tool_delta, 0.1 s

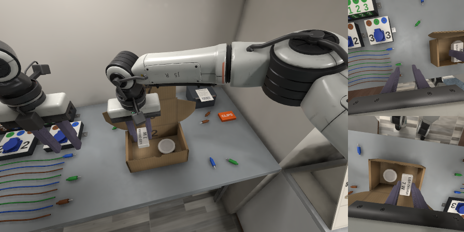R -105 429 323, -2 100 9, -98 0 -21, 35. L -305 386 255, 0 100 0, 98 0 21, 44. Base. Camera 546, 0 72 70, 100 0 0

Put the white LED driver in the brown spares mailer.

R501502546499499500494 L500500500 B500500500
